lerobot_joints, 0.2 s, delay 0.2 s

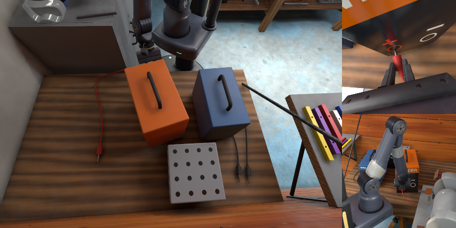R joints 11 37 131 98 26 -155, 367 39 84, 33 38 -86, 75 -66 -1, 20. Torso joints 401. Base. Camera 773 354 732, -36 -18 -91, -50 87 3
{"j1.pos": 11.1, "j2.pos": 36.9, "j3.pos": 130.7, "j4.pos": 97.9, "j5.pos": 26.2, "j6.pos": -154.5, "grip.pos": 18, "t1.pos": 401.5, "forward.pos": 0.0, "left.pos": 0.0, "turn_left.pos": 0.0}

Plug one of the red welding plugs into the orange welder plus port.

{"j1.pos": 7.9, "j2.pos": 37.0, "j3.pos": 129.4, "j4.pos": 98.8, "j5.pos": 25.2, "j6.pos": -152.0, "grip.pos": 0, "t1.pos": 401.5, "forward.pos": 0.0, "left.pos": 0.0, "turn_left.pos": 0.0}
